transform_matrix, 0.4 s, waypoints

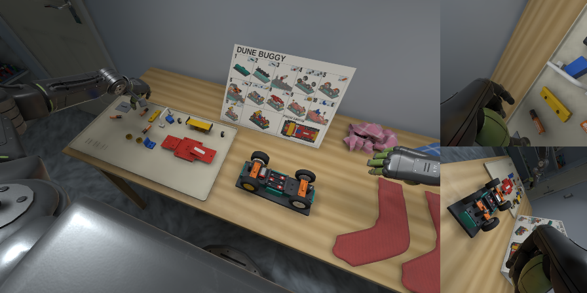R 475 -268 160, 43 17 -89, -7 99 15, 0, tips 21 44 80, 17 48 124, 6 43 75, -10 40 66, -22 39 60. L 534 570 78, 4 37 -93, -99 13 1, 40, tips 15 -9 124, 15 -84 125, 6 -44 74, -10 -41 66, -22 -39 60. Base. Head 22 55. Camera 89 28 626, 53 22 -82, 38 -93 0
right matrix: -0.902 -0.066 0.426 0.475 0.007 0.986 0.168 -0.268 -0.431 0.155 -0.889 0.160; gripper: 0.000; thumb: 0.021 0.044 0.080; index: 0.017 0.048 0.124; middle: 0.006 0.043 0.075; ring: -0.010 0.040 0.066; little: -0.022 0.039 0.060
left matrix: -0.120 -0.992 0.039 0.534 -0.919 0.126 0.373 0.570 -0.374 0.009 -0.927 0.078; gripper: 0.040; thumb: 0.015 -0.009 0.124; index: 0.015 -0.084 0.125; middle: 0.006 -0.044 0.074; ring: -0.010 -0.041 0.066; little: -0.022 -0.039 0.060
base: 0.000 0.000 0.000
head: 0.388 0.955

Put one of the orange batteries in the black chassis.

right thumb: 0.021 0.045 0.080; index: 0.017 0.047 0.125; middle: 0.006 0.044 0.075
left matrix: -0.124 -0.991 0.047 0.537 -0.912 0.133 0.389 0.586 -0.392 0.006 -0.920 0.069; index: 0.015 -0.085 0.125; little: -0.021 -0.039 0.060
